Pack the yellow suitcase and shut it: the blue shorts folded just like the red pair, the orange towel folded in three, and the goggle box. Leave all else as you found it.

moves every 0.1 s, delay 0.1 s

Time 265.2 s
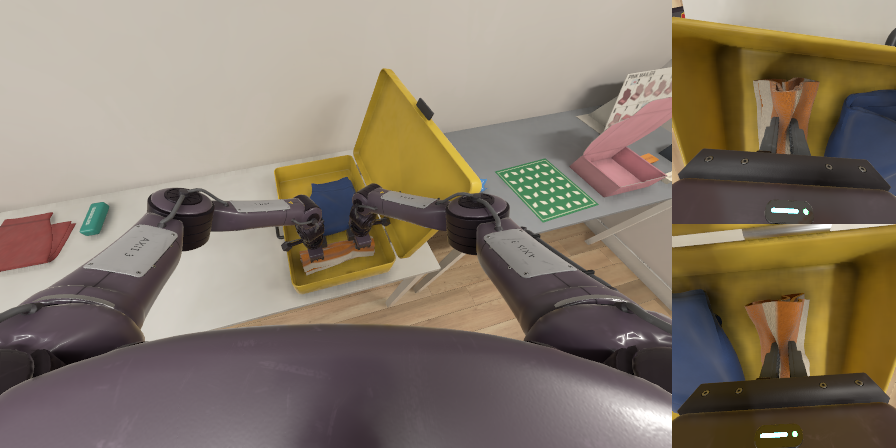C558 R518697348500600503527503404012e561584302 L478697337499600503473497596014e430581302 E500558

R491501496 L490501495
R491501496 L491501496e497497500
R493501496 L492500497
R496500497 L495500498
L497500498
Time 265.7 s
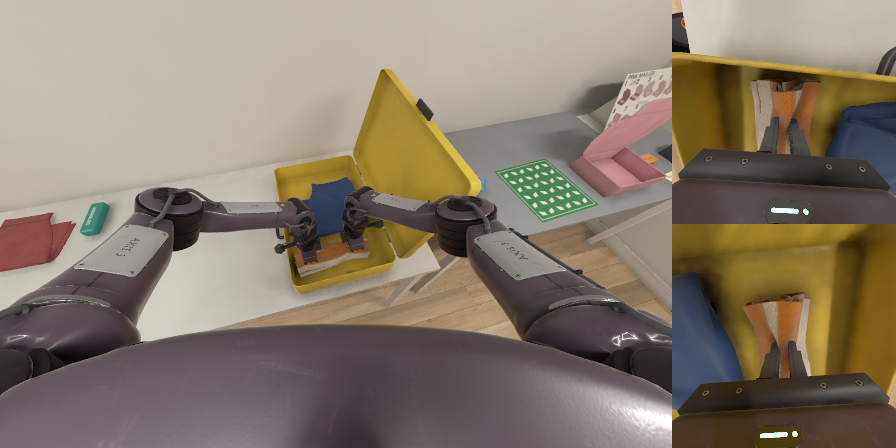C558 R514698347500600503527503404012e557585302 L474698336499600503473497596014e427580302 E500558

hold
R501499498
hold
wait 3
R502498498
hold
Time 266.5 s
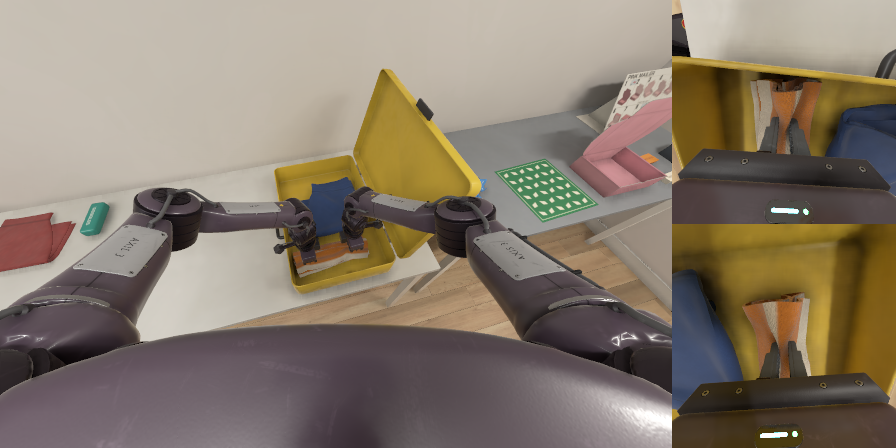C558 R514698347499600503528503404012e557585302 L473698335499600503473497596014e426580302 E500558

hold
hold
R502499500 L501499499
R503499502 L503499500
R506498505 L506499501
R507497507 L508499502501500501500
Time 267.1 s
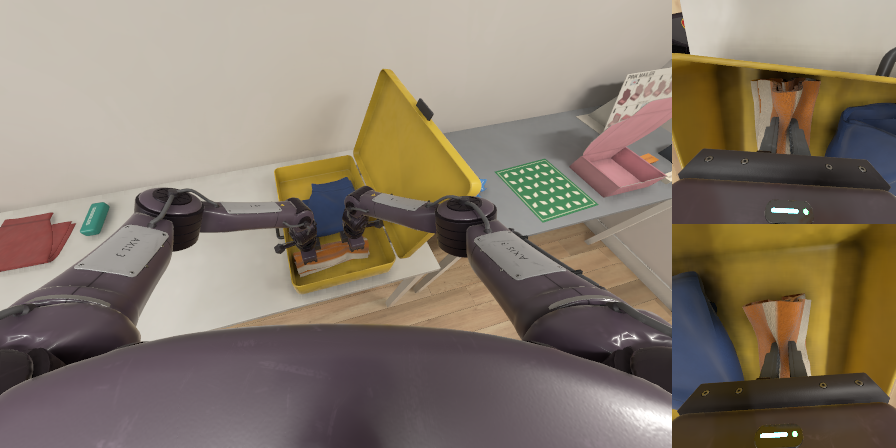C558 R515698348500600503527503404012e557585302 L474698336499600503473497596014e428580302 E500558

R509498507501500501500 L509499503
R509498506 L509500503501500500500
R509498505 L509500503501500500500
R509499506 L509499502
R509500506 L509499502
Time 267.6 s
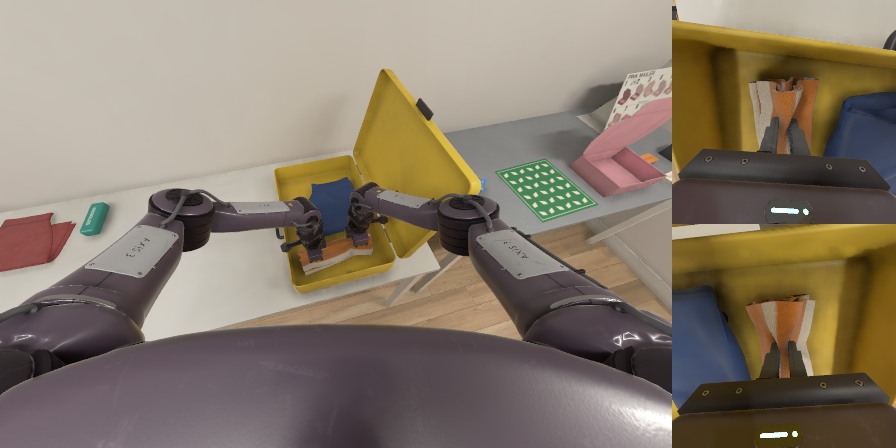C558 R519698352498600504528504404012e558584302 L479699338499600505472495596014e433581302 E500558

R509500505 L508501503
R510500504 L509501503
R510500503 L509500502
R509500502 L507500501
R506500501 L505500500
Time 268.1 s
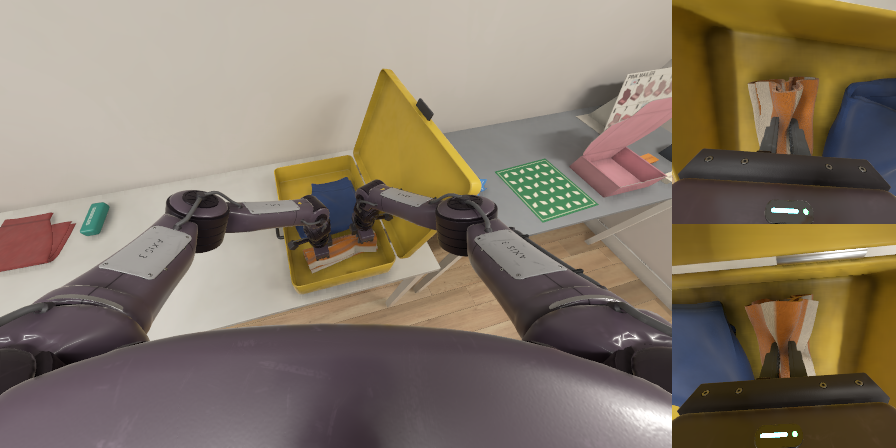C558 R523699356498600504528505404012e557584302 L484699340499600505472495596014e439583302 E500558

R503499499 L501500499
hold
hold
hold
R499499498 L497500498
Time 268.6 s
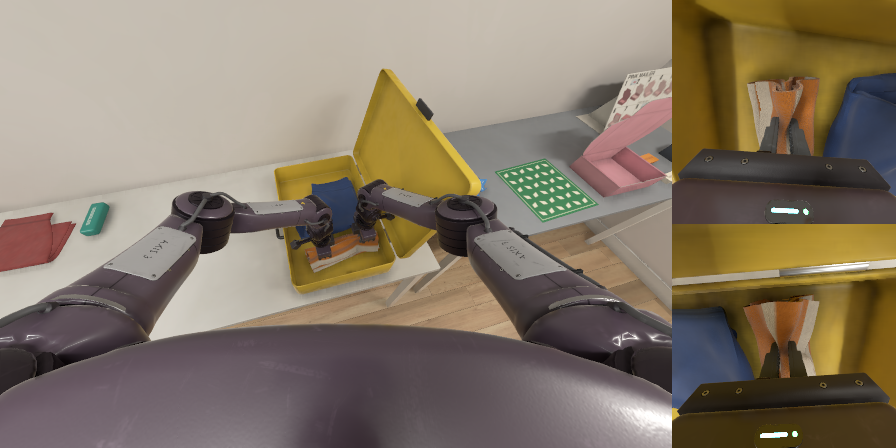C558 R524699356498600504528505404012e557585302 L486699341499600505472495596014e439583302 E500558

R497499497 L495500497
R494500496500500499500 L492501495499500500500
R492500495 L489501495
R491500495 L489502495
R491501495499500499500 L489502495499500500500
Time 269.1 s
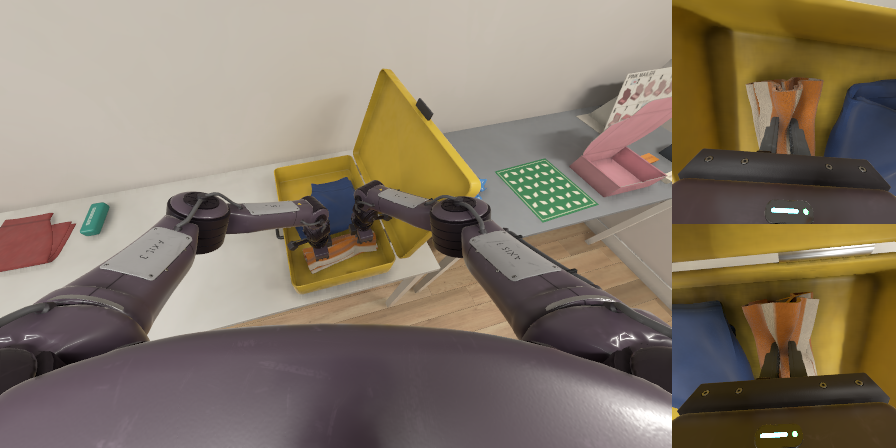C558 R521700355499600504528504404012e554585302 L482700340499600505472495596014e436583302 E500558

R492501495 L489502494
R492501495 L490502494
R493502493 L490503495499500500500
R494502492 L490503495498501500500
R494502491499500500500 L490503495
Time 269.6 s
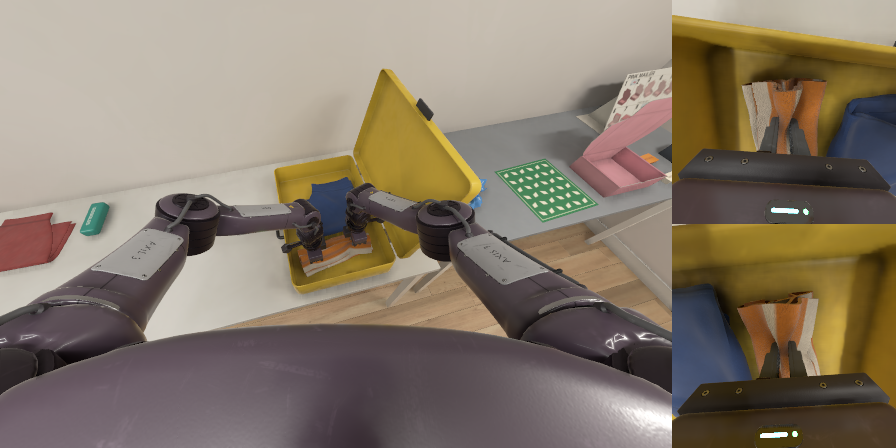C558 R516701353500600503528503404012e549587300 L477702338500600503472497596014e432583301 E500558

R494502491 L491503495
R496502492 L492502496
R498501494 L495501497499500500500
L497500497
R501499497
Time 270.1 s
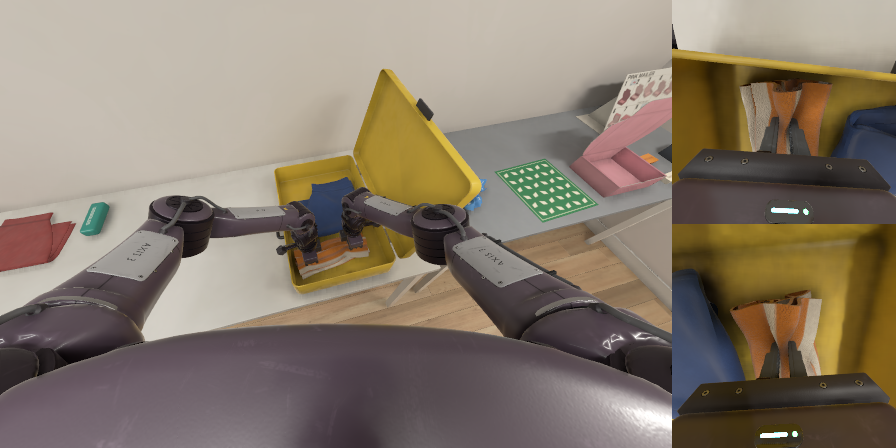C558 R513703351500600502528502404012e547588300 L474703336500600502473498596014e430584301 E500558

L499499499
R502498497499500499500
hold
hold
hold
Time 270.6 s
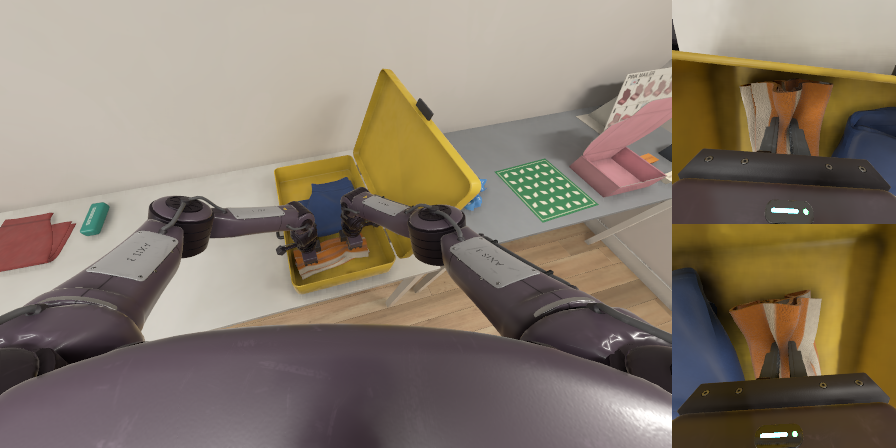C558 R513703351500600502528502404012e545588299 L474703336500600502473498596014e430584301 E500558

R503499498 L500500499
R504500499 L502500500
R506500499 L504501500499500501500
R508500500499501500500 L506502500
R509501500 L507502501499500500500
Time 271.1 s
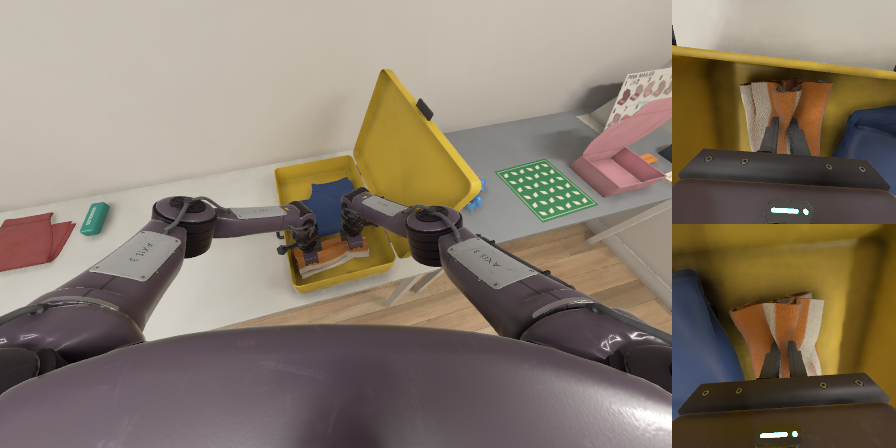C558 R515704352500600501528501404012e543589299 L475704337499600501472499596014e433585301 E500558

R509501499 L506502500
R509501499e492501497 L506502500
R509500499e491501497 L506502500
R508499499e493502497 L505501500
R507500497500500499510e495502498 L503501500
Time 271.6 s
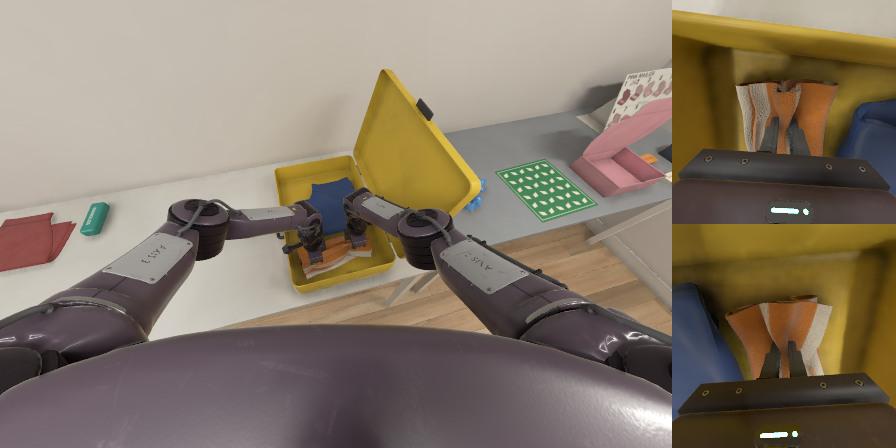C558 R518705353500600501527501404012e540589298 L479706338500600500472500596014e438586300 E500558

Re496501499
L500499499500500500510
R504498496500500500500 L500499499500500500508
R503498496500500500514 L500498499500500500518
R502497497
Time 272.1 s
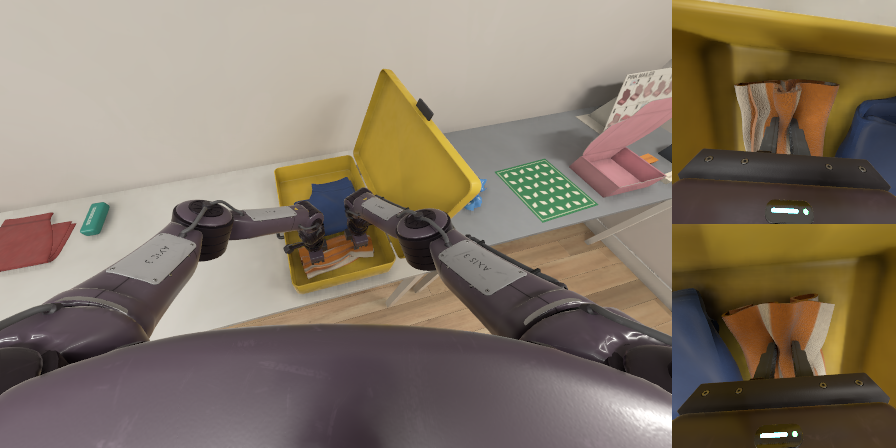C558 R519705353500600500527500404028e542589298 L480706338500600500472500596022e438586300 E500558

R500497496500500500510 L500498499500500500517
hold
R500497496
hold
R501497497500500500508 L500499499500500500509
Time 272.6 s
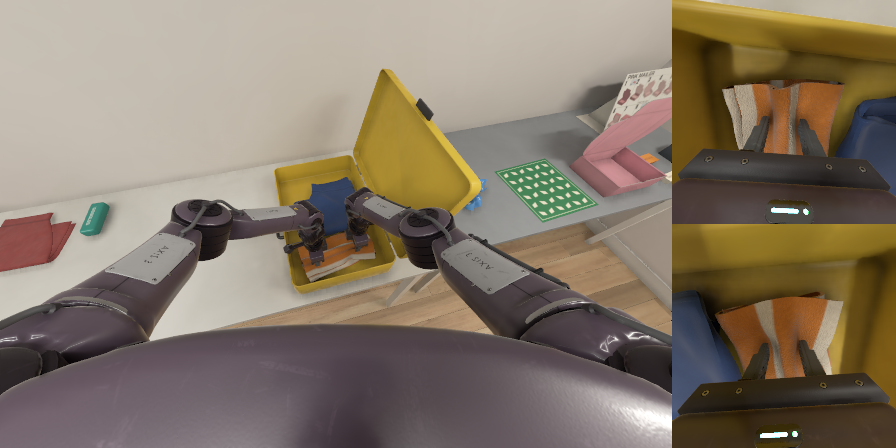C558 R519705353500600500527500404042e542589298 L479706338500600500472500596041e438586300 E500558

hold
hold
hold
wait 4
L501498499
hold
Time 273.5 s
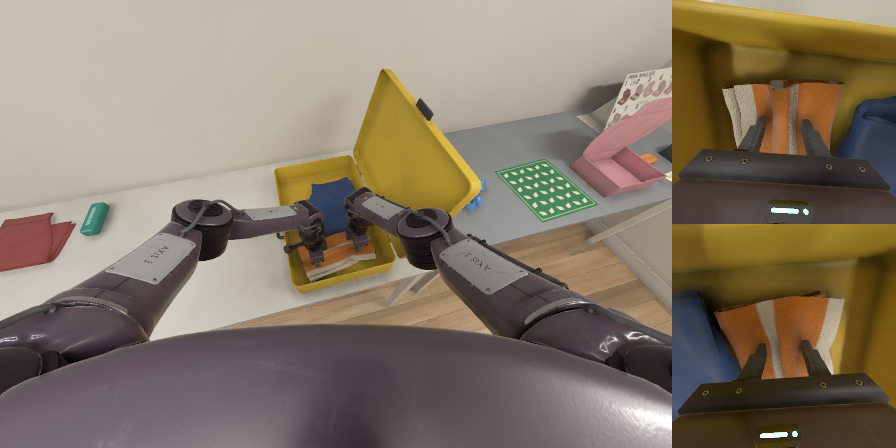C558 R519705353500600500527500404050e541589298 L479705338500600500472500596050e438586300 E500558

L501499499
hold
L500499498
R501498496
R501499496 L500500499
R501501496 L500503499
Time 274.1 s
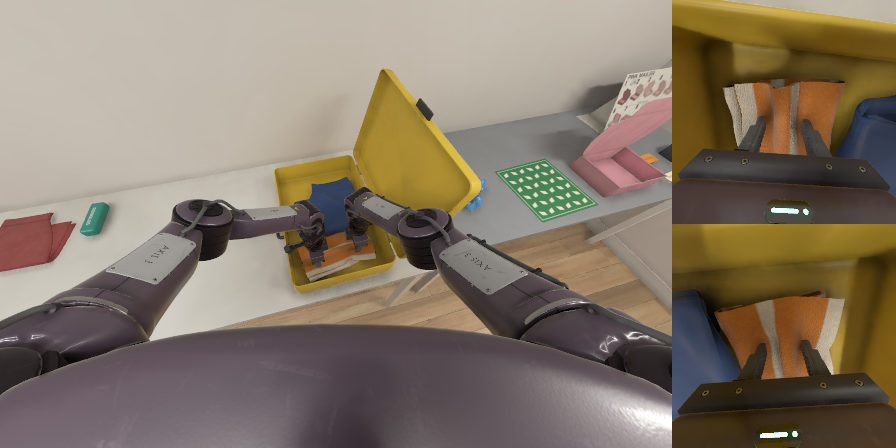C558 R519705353500600500527500404050e540589297 L480705338500600500472500596050e438586300 E500558

R501503496 L500505498
R501502496 L500505498
R501500496 L500504498
R501499496 L500502498
hold
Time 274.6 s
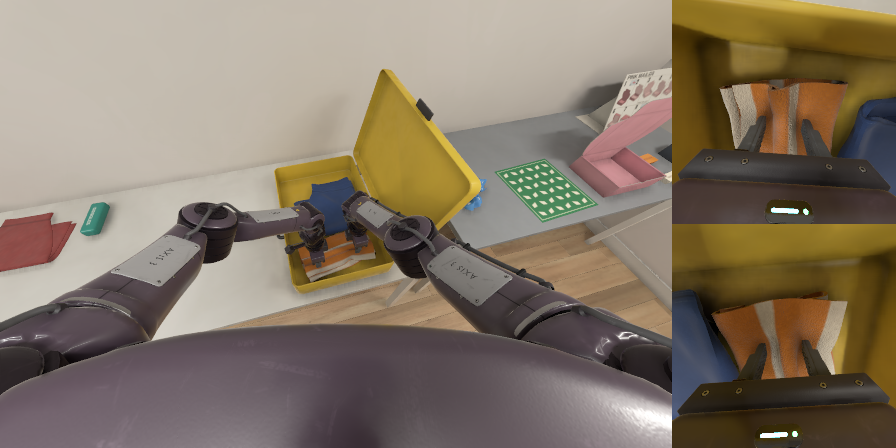C558 R519707354500600501527500404050e535591295 L480707338500600500472500596050e440588300 E500558

hold
L500501498
hold
hold
R501498496500500500503 L500500498500500500504
hold
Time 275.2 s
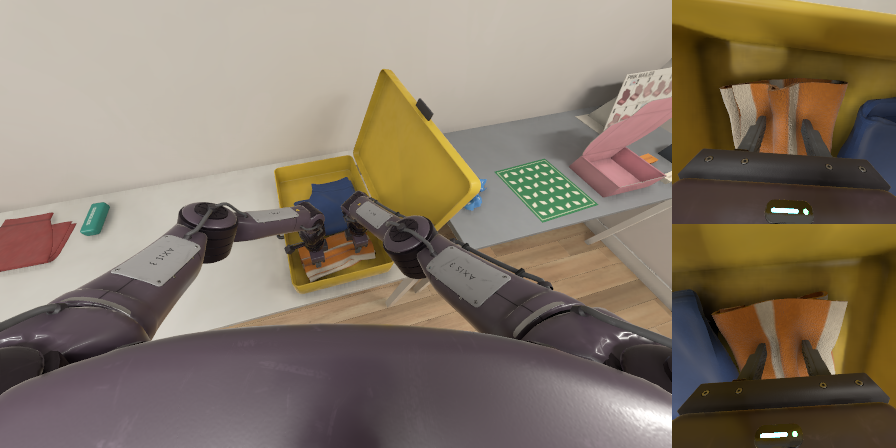C558 R519707354500600500527500404050e535591295 L480707338500600500472500596050e440587300 E500558

R501499495500500500506 L500501498500500500509
R502499494 L500501497
R502499493500500500504 L500501496500500500514
hold
R502498494500500500504 L500500497500500500505
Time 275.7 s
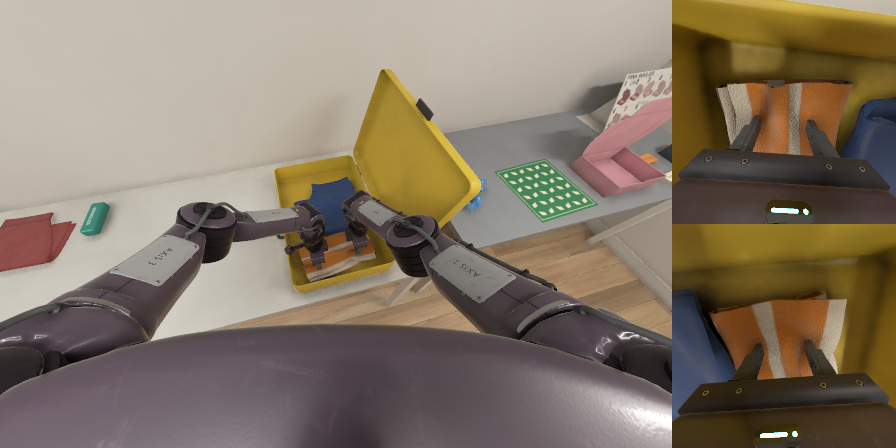C558 R519707353500600501527500404059e536591296 L480707338500600500472500596064e439587300 E500558

R503498493
R503499493500500501503 L500501497500500500505
hold
R502499494 L500501497
R502498494
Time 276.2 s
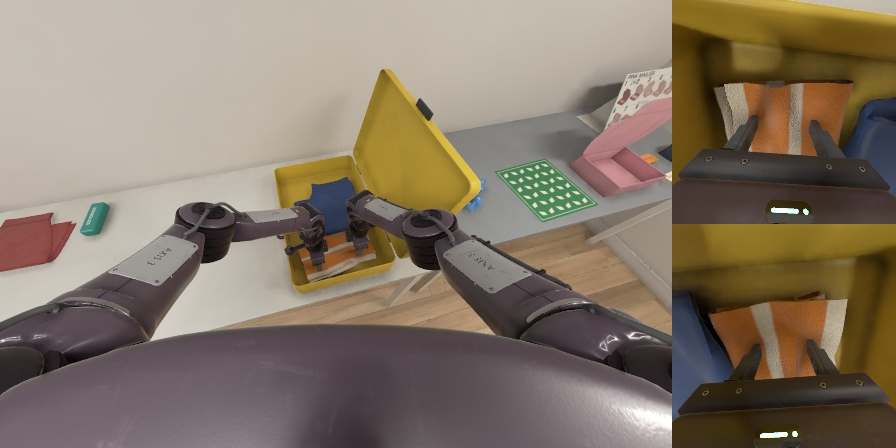C558 R519707352500600501527501404065e544589298 L480707337500600500472500596073e439587300 E500558

hold
R502500496 L500501497
hold
L500502497
hold
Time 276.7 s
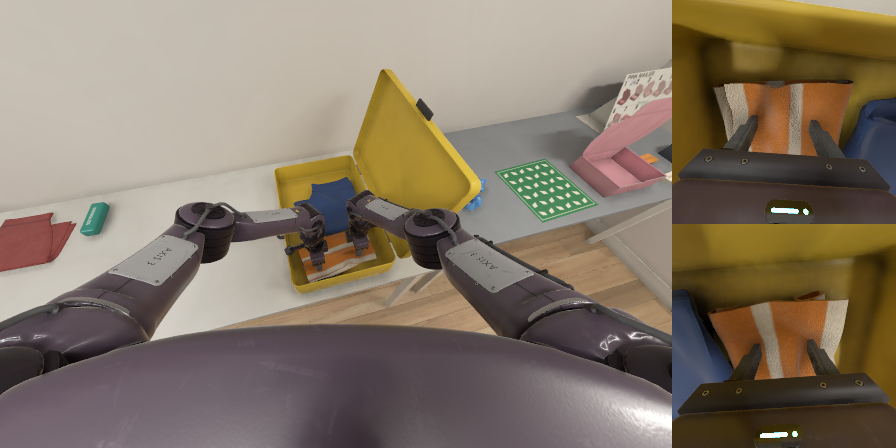C558 R519707352500600501527501404065e544589298 L480707337500600500472500596073e439588300 E500558

R502499496
L500501497
hold
R502496495 L500498497
R502491495499500499500 L500493497
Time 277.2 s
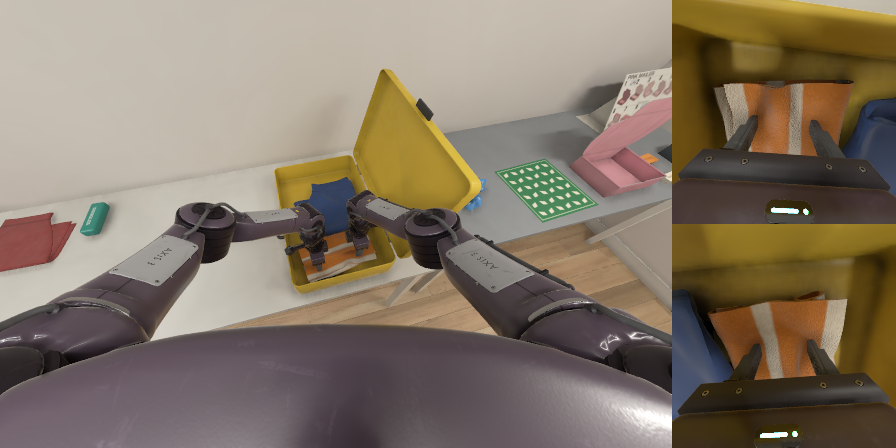C558 R519706351500600501527501404065e546589299 L480707337500600500472500596074e439587300 E500558

R502485497 L500486497
R501480497 L500480498
R501475497 L500475499
R500471496 L500472499
R499466494500504500500 L498466499500495499500
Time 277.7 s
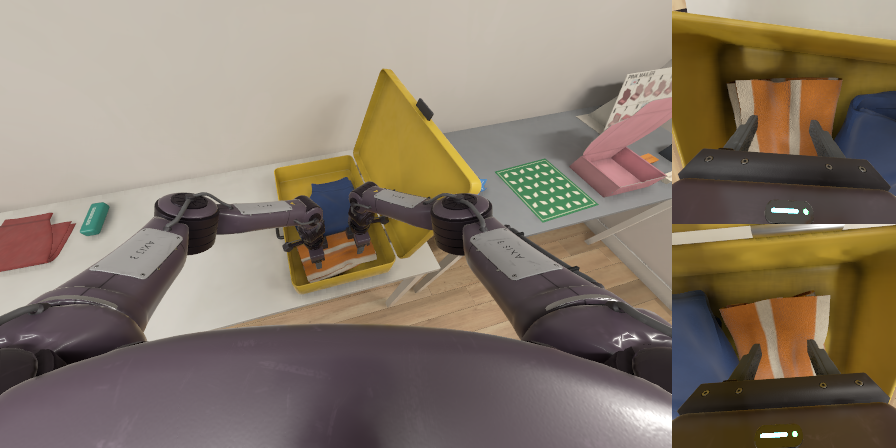C558 R519695350500600500527500404066e558582303 L480696337500600500472500596074e431581302 E500558

R499461489499510500500 L496460498501490498503
R498457484499513500500 L491457498501487497500e470480501
R498456479500514500500 L488457498501486496504e468479498
R500462476500514500500 L486462498502486496500
R501470477500514500500 L486470497502486497500
